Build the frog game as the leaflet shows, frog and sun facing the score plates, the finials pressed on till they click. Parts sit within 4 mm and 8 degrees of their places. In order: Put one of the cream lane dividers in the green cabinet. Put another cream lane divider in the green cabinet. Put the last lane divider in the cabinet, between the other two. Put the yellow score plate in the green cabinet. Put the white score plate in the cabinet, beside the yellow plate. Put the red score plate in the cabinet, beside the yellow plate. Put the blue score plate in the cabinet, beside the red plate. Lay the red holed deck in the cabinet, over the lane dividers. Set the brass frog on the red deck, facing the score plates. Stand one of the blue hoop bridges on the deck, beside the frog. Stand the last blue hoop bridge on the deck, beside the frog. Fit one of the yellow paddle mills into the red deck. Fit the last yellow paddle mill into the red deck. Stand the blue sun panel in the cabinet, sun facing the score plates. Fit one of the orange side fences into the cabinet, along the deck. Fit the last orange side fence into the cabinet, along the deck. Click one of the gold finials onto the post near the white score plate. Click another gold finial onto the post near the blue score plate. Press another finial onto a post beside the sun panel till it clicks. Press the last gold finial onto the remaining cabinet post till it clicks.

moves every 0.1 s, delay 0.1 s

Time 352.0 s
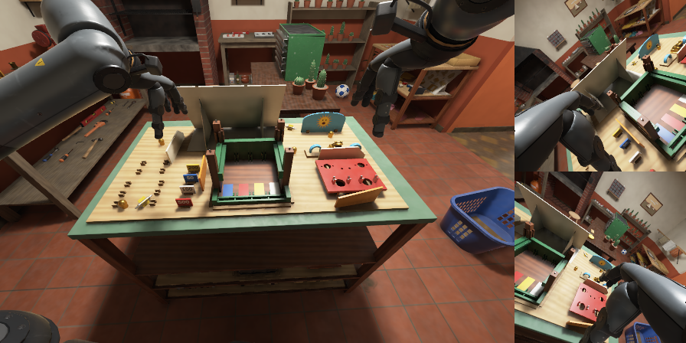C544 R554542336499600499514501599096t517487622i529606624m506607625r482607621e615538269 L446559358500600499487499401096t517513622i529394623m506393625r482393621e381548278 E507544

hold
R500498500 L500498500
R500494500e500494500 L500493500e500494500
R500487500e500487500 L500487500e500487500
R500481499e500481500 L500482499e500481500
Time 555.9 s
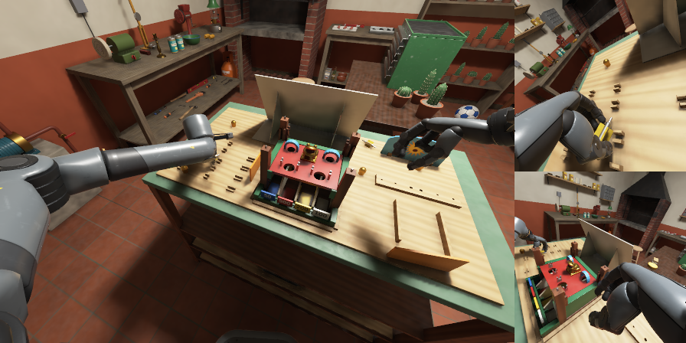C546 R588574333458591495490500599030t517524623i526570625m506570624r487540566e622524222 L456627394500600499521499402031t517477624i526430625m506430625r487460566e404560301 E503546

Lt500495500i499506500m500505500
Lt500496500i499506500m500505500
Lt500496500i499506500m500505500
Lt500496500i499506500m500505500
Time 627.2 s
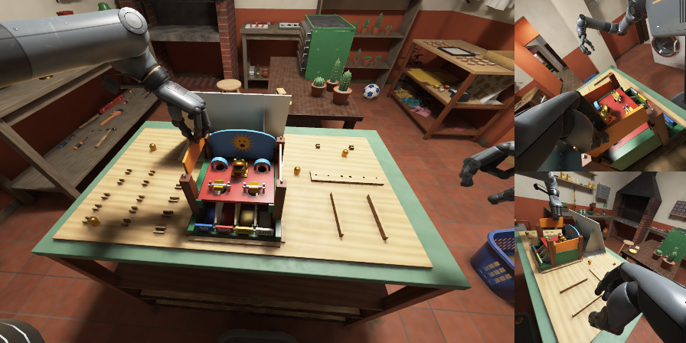C546 R612573309462591481457501590030t517523623i526570624m506570624r487540567e623577225 L458576355503600492400503509000t517462624i524446625m506446624r486457557e394520286 E503546

L500515500t505471487
L501519500
L500522500e500503501
L500522500501500500500
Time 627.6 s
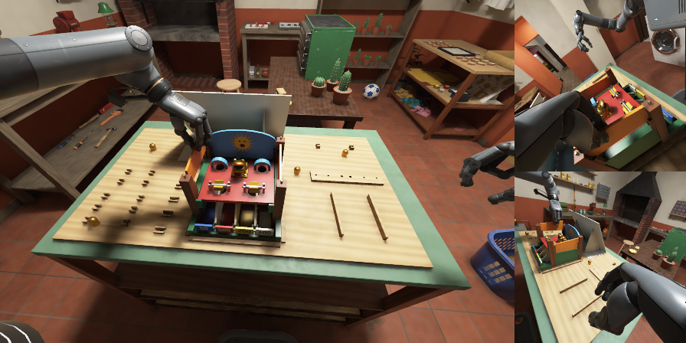C546 R612573309462591481457501590030t517523623i526570624m506570624r487540567e622577225 L458582355503600493400503509000t517462624i524446625m506446624r486457557e393522286 E503546

L500518500
L500513500
L500506500
hold
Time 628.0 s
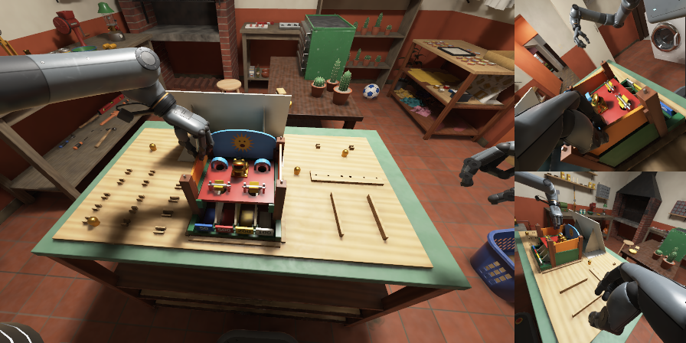C546 R612573309462591481457501590030t517523623i526570624m506570624r487540567e623577225 L458590354503600493400503509000t517462624i524446625m506446624r486457557e394523287 E503546

hold
hold
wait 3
R498495509500502498500t500497500i500503500m500503500 Lt502485495i499509497m500506498
R494491521501504497500 Lt500499500i500501500m500501500
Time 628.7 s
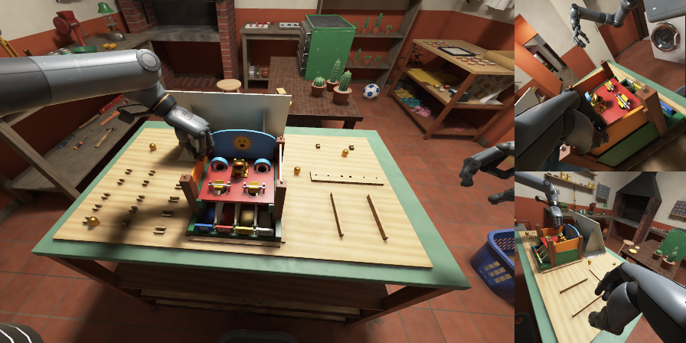C546 R612573309463591481457501590030t517523623i526570624m506570624r487540567e623577225 L458590355503600493400503509000t517462624i524446625m506446624r486457557e393523287 E503546

R490498537501506495500m500503500 Lt500501500i500499500m500499500
R486508550501508493500 Lt500501500i500499500m500499500
R485513556502510492500 Lt500501499i500498499m500498499
R485514557503510492500 Lt500502499i500497499m500497499
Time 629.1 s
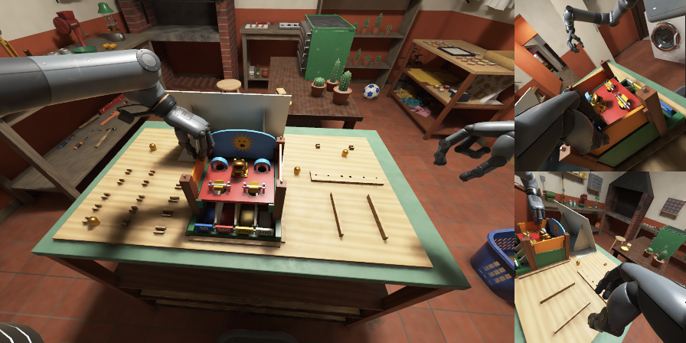C546 R607574327469594485466504594035t517521623i526573624m506573624r487540567e625571232 L458590355503600493400503509004t516465624i524444626m506444625r486457557e393523287 E503546

R484514557503510492500 Lt500508500i501489499m500491500r500501503
R484513558503510492500 Lt500507500i501491500m500493501r500501505
R484513558503510492500 Lt500504500i501495500r500501505
R484514558503510492500 L500498500m500499500r500501505
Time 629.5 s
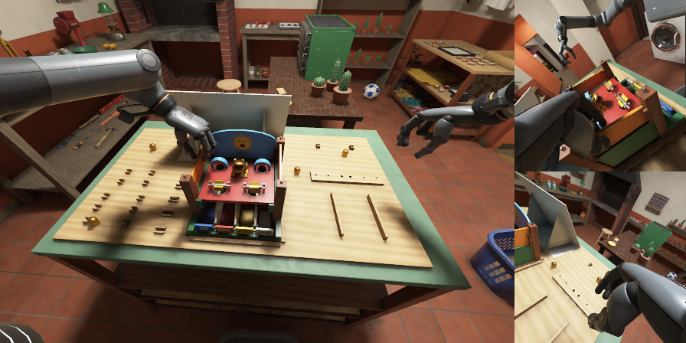C546 R601580352479597491481505598036t517521623i526573624m506573624r487540567e625563247 L458590355503600494400503509019t516471624i525435625m506436625r487459561e393524287 E503546

R484514559503510492500 L500487500r500501505
R484514558503510492500 L497475500500499500500t500502500i500499500m500498500
R484516555503510492500 L485469498500494500500t500505500i501495500m500494500
R484520552503509493500 L472469497501488501500r500500501
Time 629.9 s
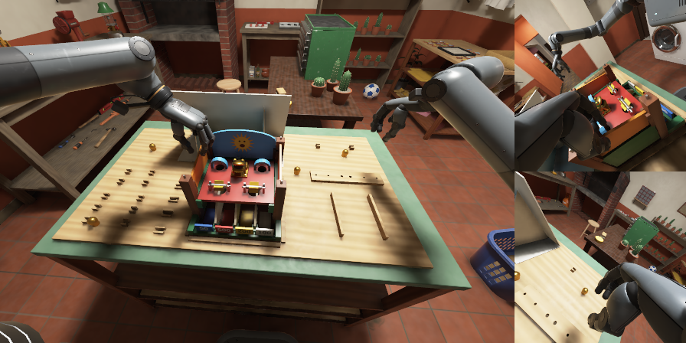C546 R595588380491600495498504600036t517521623i526573624m506573624r487540567e614565272 L455582354503600494400503505023t516473624i525434625m506434625r487460566e391521284 E503546

R485528545503507493500 L458477495501483502500e481492466
R488535537503506494500 L451487494501480502500e480495462
R492542528502505496500 L448491494502478502500
R495544519502503497500 L450492495502478502500
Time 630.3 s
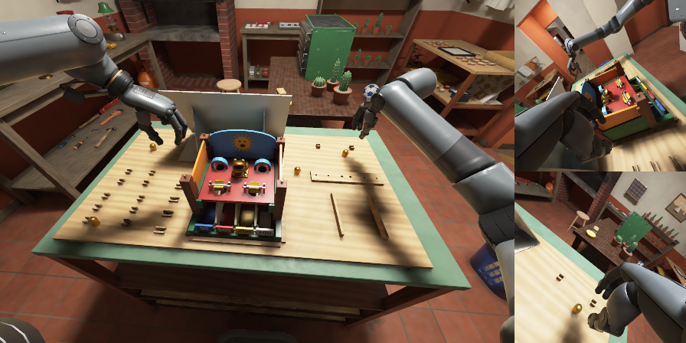C546 R591602396499600498507502600036t517521623i526573624m506573624r487540567e603569285 L436575353501600497403501476029t516476623i526430625m506430625r487460567e383520268 E503546

R497543509501502499500 L458494495501482502500
R499537503 L468495496501487502500
R500523501 L483497498500493501500
R500508500 L495499499
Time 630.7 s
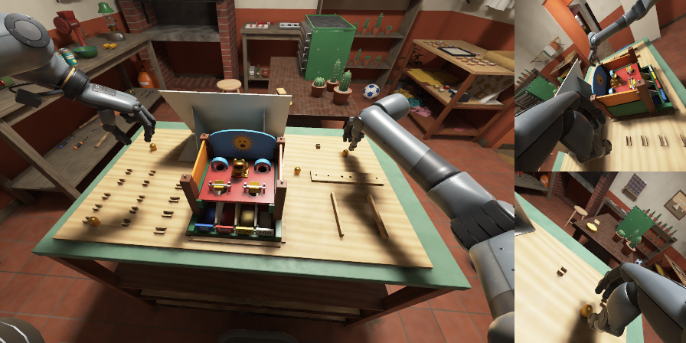C546 R590617399500600499509501600036t517521623i526573624m506573624r487540567e599575286 L421572351500600499410499457029t516476623i526430625m506430625r487460567e379522258 E503546

L500500500
hold
hold
hold
hold
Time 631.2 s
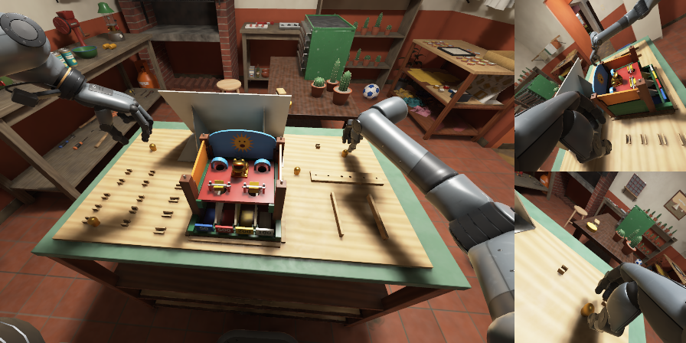C546 R590617399500600499509501600036t517521623i526573624m506573624r487540567e599575286 L421572351500600498410499457029t516476623i526430625m506430625r487460567e379522258 E503546

R499508499501500499500
R497517497502500499500
R498520497
R500517499
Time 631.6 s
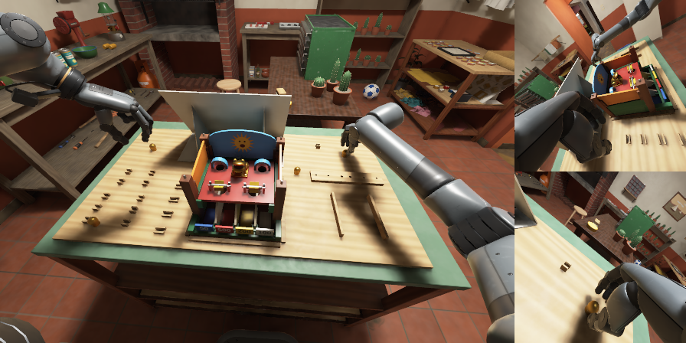C546 R589623398501600501509499600036t517521623i526573624m506573624r487540567e599578284 L421572351500600498410499457029t516476623i526430625m506430625r487460567e379522258 E503546

R500510500
R499504500
hold
Rt500503500i500498500m500498500
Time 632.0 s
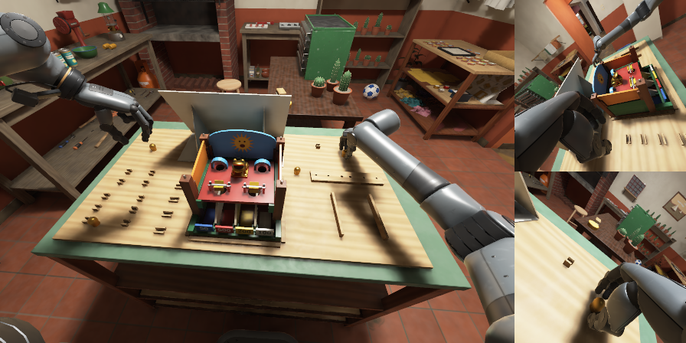C546 R589625398501600501509499600036t517521623i526573624m506573624r487540567e599579284 L421572351500600498410499457029t516476623i526430625m506430625r487460567e379522258 E503546

Rt500505500i500496500m500495500
hold
Rt500504500i500496500m500495500
Rt500504500i500496500m500495500
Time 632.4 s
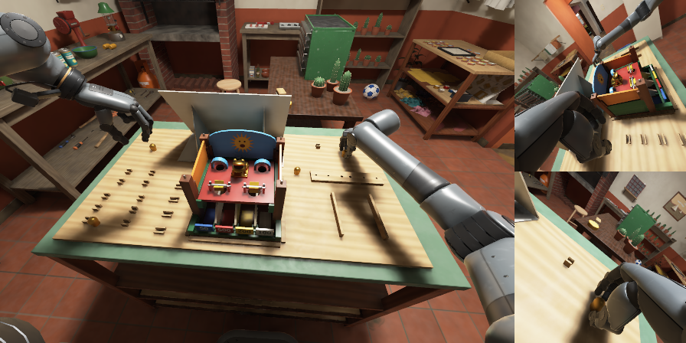C546 R589625398501600501509499600026t517526623i525569624m506568624r487540567e599579284 L421572351500600498410499457029t516476623i526430625m506430625r487460567e379522258 E503546

Rm500495500
Rt500503500i500496500m500495500
Rt500503500i500496500m500495500
Rt500499500m500501500
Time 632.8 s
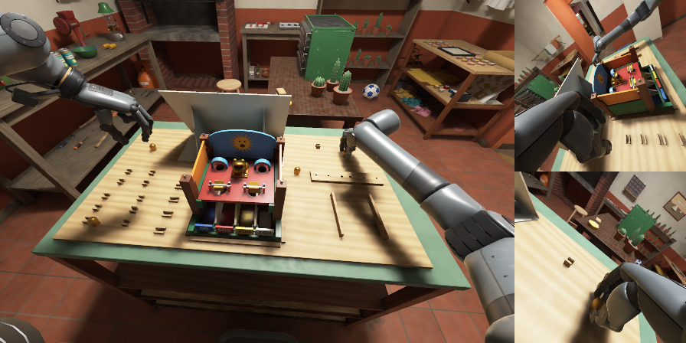C546 R589625398501600501509499600019t517528624i525564624m506563625r487540567e599579284 L421572351500600498410499457029t516476623i526430625m506430625r487460567e379522258 E503546

Ri500496500
Rt500501499i500501500m500498499
Rt502520494i499493497m500489496r500500499
Rt504532488i499487495m500484493r500500497
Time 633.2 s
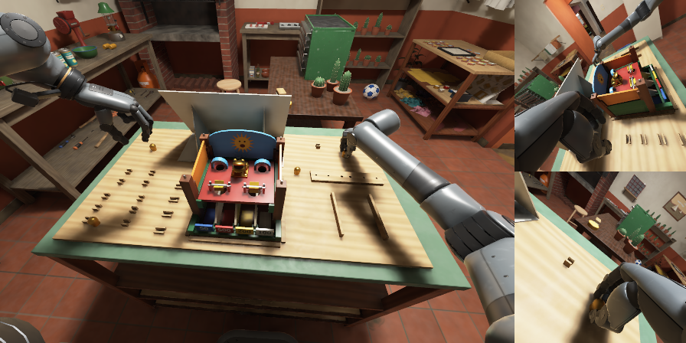C546 R589625398501600501509499600017t517529623i525562624m506563624r487540566e599579284 L421572351500600498410499457029t516476623i526430625m506430625r487460567e379522258 E503546

Rt503527491i499488496m500487495
R500499500t503530488i499486495m500484493r500500497
R500494500t504534485i499483494m500482492r500500497
R500488500t504535484i499483493m500481491r500500497
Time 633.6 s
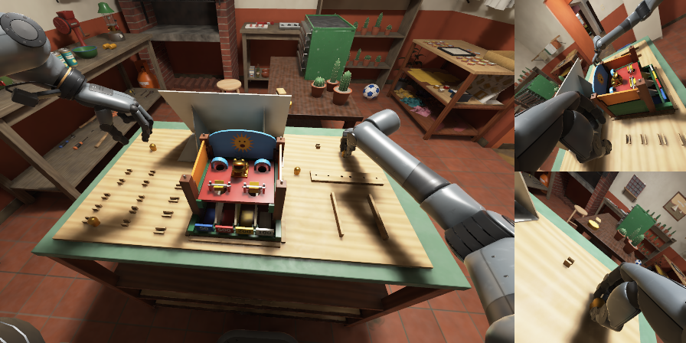C546 R589624398501600500509499600014t517531623i525562624m506563625r487540563e599579284 L421572351500600498410499457029t516476623i526430625m506430625r487460567e379522258 E503546

R500484500t504535483i499482493m500480490r500500497
R500485500t505536483r500500497
R500491500t505537482i498481492m500479489
R500497500t505537481r500501498
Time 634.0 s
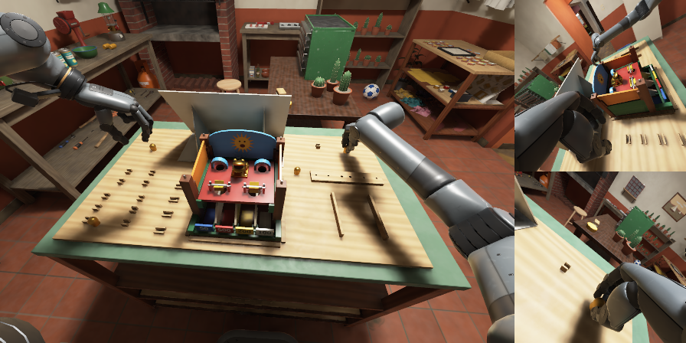C546 R589619398501600501509499600014t517531623i525561624m506563625r487540559e600577284 L421572351500600498410499457029t516476623i526430625m506430625r487460567e379522258 E503546

Rt505538481m500478489r500501498
Rt506539480i498480491m500478488
R500497499t506540479i498479491m500477488r500501499
R497486497501498499500t506541478m500477487
R493473492500495499500t506541477m500476487r500501499
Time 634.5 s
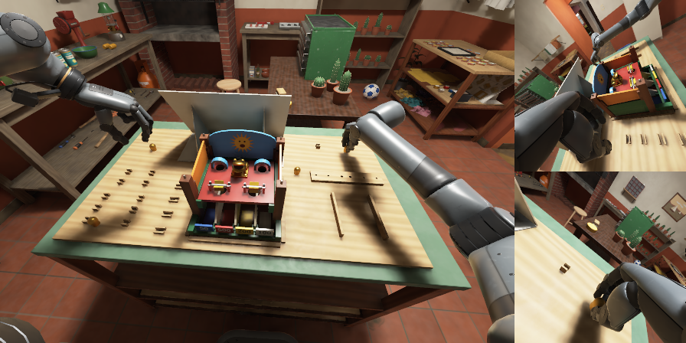C546 R589618398501600501508499600014t517532623i525561624m506563625r487542557e601576284 L421572351500600498410499457029t516476623i526430625m506430625r487460567e379522258 E503546

R482469480500489500500t506542476i498478490
R470471469500482501500t507544474i498476489m500474485
R464475463499478500500
R462476462499477500500e517492484
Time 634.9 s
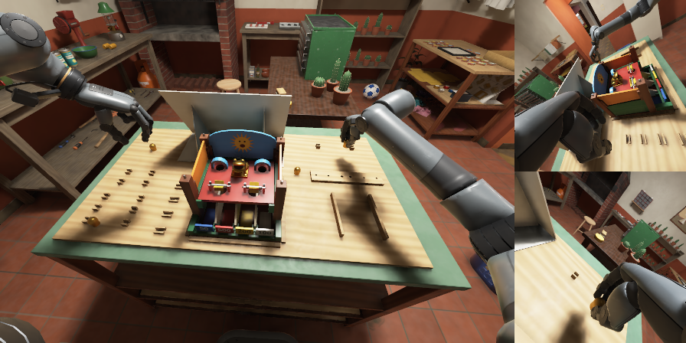C546 R582607390501600502492498600013t517532623i525561624m506563625r486543556e606575279 L421572351500600498410499457029t516476623i526430625m506430625r487460567e379522258 E503546

R462477462499477500500
R462477462499477500500
R462477461499477501500
R462477461499477501500
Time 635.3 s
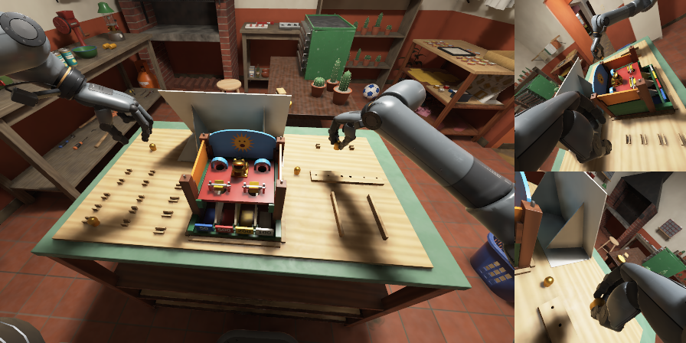C546 R563595372501600502456499590013t517532623i525561624m506563625r486543556e613571272 L421572351500600498410499457029t516476623i526430625m506430625r487460567e379522258 E503546

R463476462499477500500
R462477462499477500500
R462477462499477500500
R462476462499477501500
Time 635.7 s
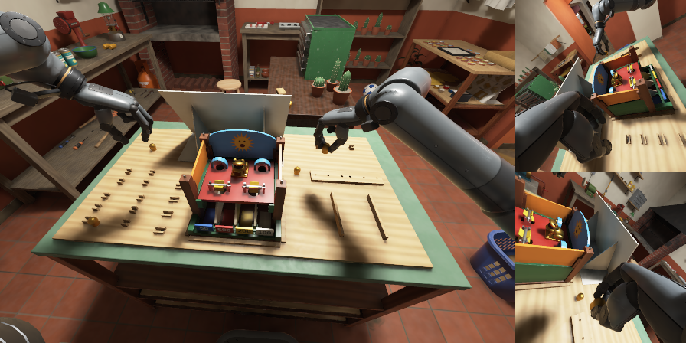C546 R547585356501600502428499570013t517532623i525561624m506563625r486543556e614568272 L421572351500600498410499457029t516476623i526430625m506430625r487460567e379522258 E503546

R463477462499477501500
R462477461499476500500
R462477461499476500500
R462477462499477501500
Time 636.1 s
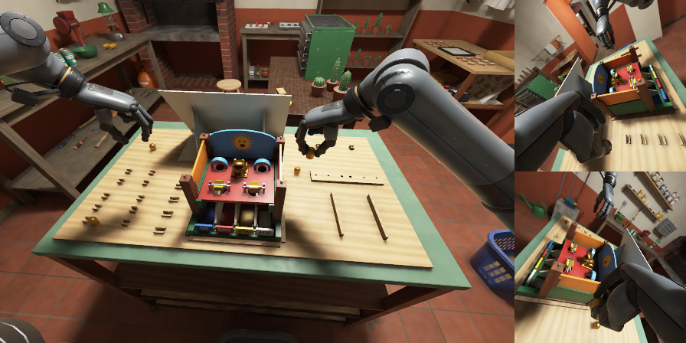C546 R530575340500600502409499541013t517532623i525561624m506563625r486543556e610567278 L421572351500600498410499457029t516476623i526430625m506430625r487460567e379522258 E503546

R462481462499478501500
R465489465499479500500
R477507477499486500500
R490522490499494501500
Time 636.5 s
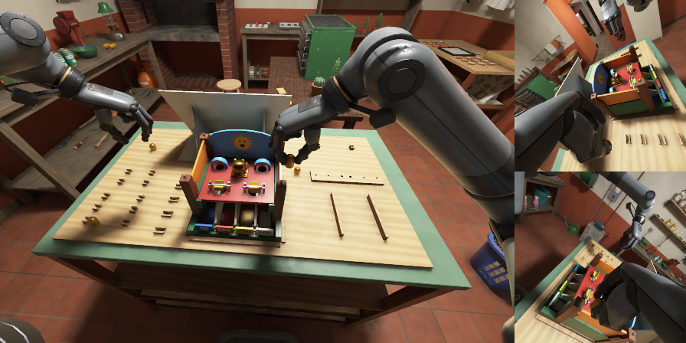C546 R515569325500600501401499511013t517532623i525561624m506563625r486543556e605567284 L421572351500600498410499457029t516476623i526430625m506430625r487460567e379522258 E503546

R498518498
hold
R500501500500500500500
hold
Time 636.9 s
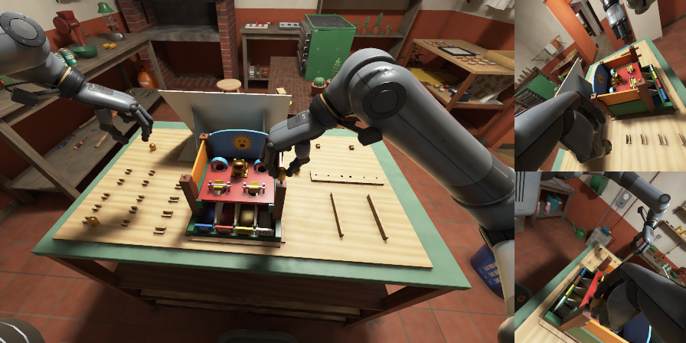C546 R514575324499600500400499508013t517532623i525561624m506563625r486543556e605569283 L421572351500600498410499457029t516476623i526430625m506430625r487460567e379522258 E503546

hold
hold
hold
R502502501498500501500
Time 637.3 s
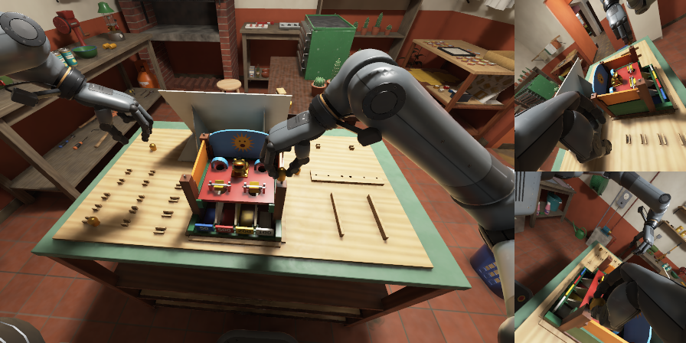C546 R514575324499600500400499508013t517532623i525561624m506563625r486543556e605569283 L421572351500600498410499457029t516476623i526430625m506430625r487460567e379522258 E503546

R503505501496500501500
R502506501
R501506501
R501506500m500473484
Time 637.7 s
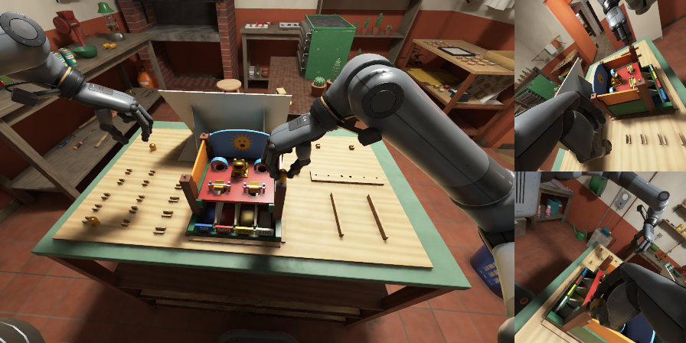C546 R515577324498600497400498508013t517532623i525561624m506563625r486543556e605571282 L421572351500600498410499457029t516476623i526430625m506430625r487460567e379522258 E503546

R500505499
R500503500
hold
hold
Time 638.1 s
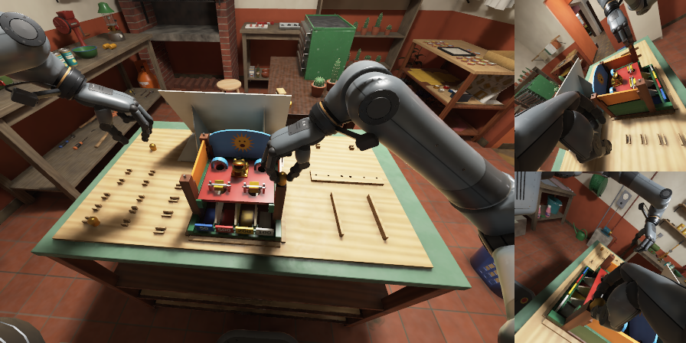C546 R515579324498600497400498508013t517532623i525561624m506563625r486543556e606571282 L421572351500600498410499457029t516476623i526430625m506430625r487460567e379522258 E503546

R500500500
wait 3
R500505500
R500511500
R500515500
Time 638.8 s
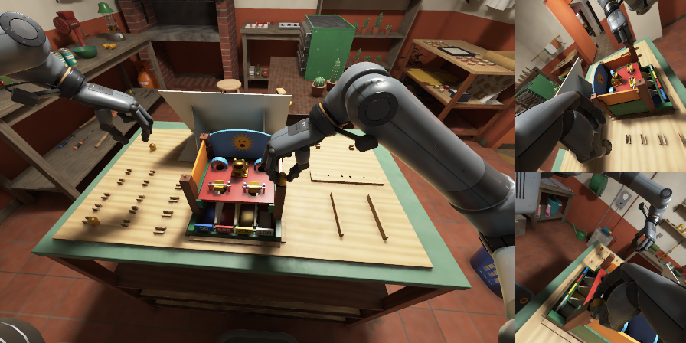C546 R515579324497600498400498509013t517532623i525561624m506562624r486543556e606572282 L421572351500600498410499457029t516476623i526430625m506430625r487460567e379522259 E503546

R500519501t507545473i498477490m500476487
R501519501
hold
R500518502497499499500
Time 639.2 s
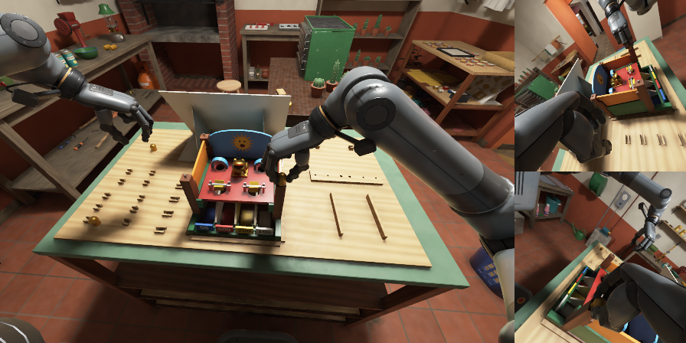C546 R515580325497600499400497509013t516532622i525561624m506562623r486543556e606572282 L421572352500600499410499457029t516476623i526430625m506430625r487460567e379522259 E503546

hold
hold
hold
R501513502
R501507502
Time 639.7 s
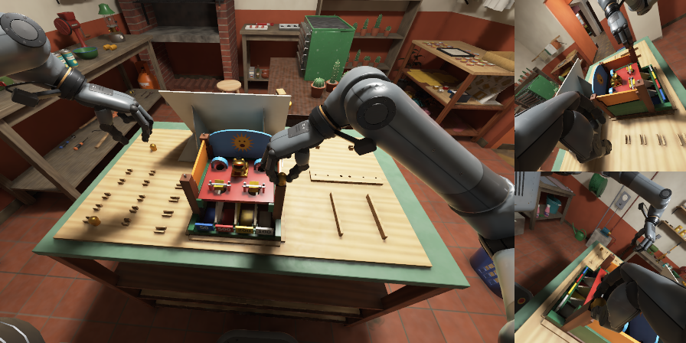C546 R515580325497600498400497508013t516532622i525561624m506562623r486543556e606572282 L421572352500600499410499457029t516476623i526430625m506430625r487460567e379522259 E503546

R500502502
R500498501
R500498501
R500498501
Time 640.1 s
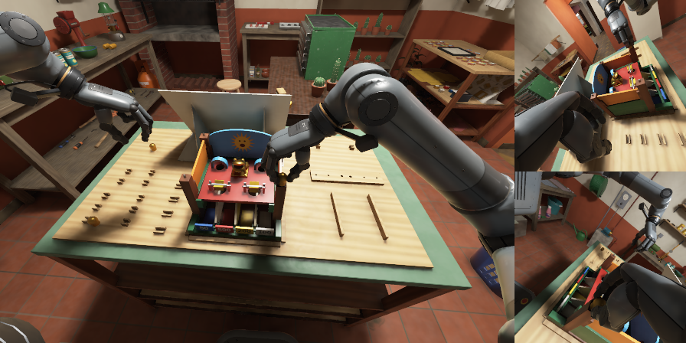C546 R515579324497600496400498508013t516532622i525561624m506562624r486543556e606572281 L421572351500600498410499457029t516476623i526430625m506430625r487460567e379522258 E503546

hold
hold
Rt505536483i499483493m500481492 L492497495500497500500t500502500i500498500m500498500
Rt501513496i500494498m500493498 L482496488500493500500t500504500i500497500m500497500
Rt500499500i500501500m500501500 L468506479501489500500
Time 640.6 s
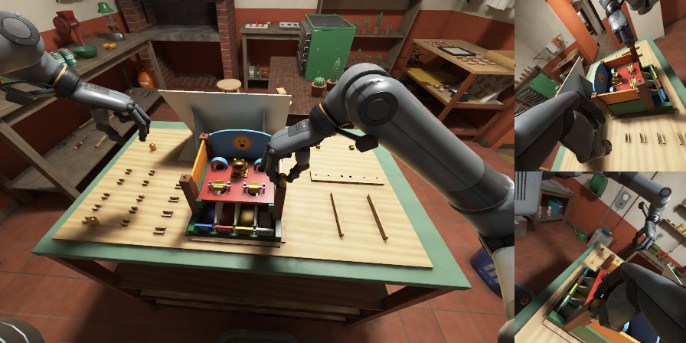C546 R515579324497600496400498508014t517531623i525561624m506563624r486543556e605572281 L418571349500600498412499453032t516477623i526429625m506428625r487460567e378522254 E503546

Rt500499500i500501500 L457519472500485500500
Rt500499500i500501500m500501500 L453524468500483500500
Rt500499500i500501500m500502500 L453525468500483500500e498515455
Rt500494500i500505500m500506500r500499502 L455528470500484500500
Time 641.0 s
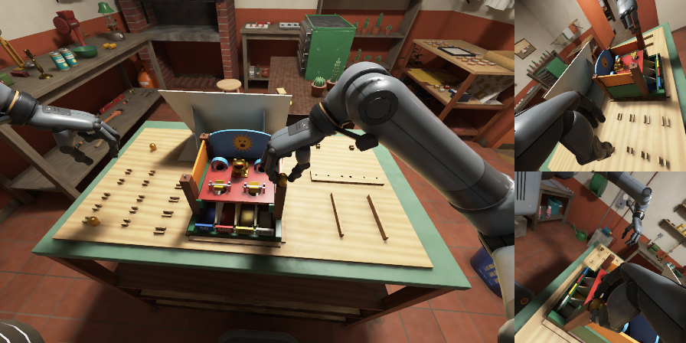C546 R515579324497600496400498508020t517528623i525564624m506565624r486543556e606572282 L398580336500600499426500433036t516480623i526427625m506427625r487460567e376528234 E503546

Rt500492500i501509500m500509500r500499505 L459530473500486500500
Rt500494500m500505500r500498507 L464536476499488501500
R500498500t500498500i500503500r500498506 L471540481499490501500
R501486500m500499500r500499505 L480544487500492500500
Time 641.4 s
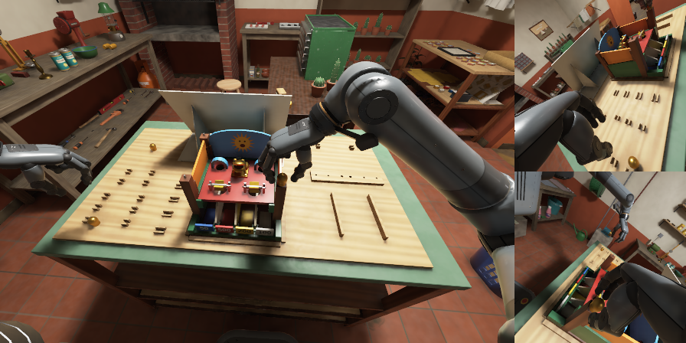C546 R515579324498600496400498508034t517522623i526572624m506572624r487541562e606571282 L384593327500600499438499421036t516480623i526427625m506427625r487460567e377530224 E503546

R503474501500501500500t500502500i500498500m500498500r500500504 L487545492500495500500
R517474508500507499500t501509499i500497499m500497499r500500502 L493543496
R533481516500513499500t500501500i500499500m500499500r500500501 L497537498500499500500
R544493521501518499500t501510498i500495499m500495499r500500499 L500520499
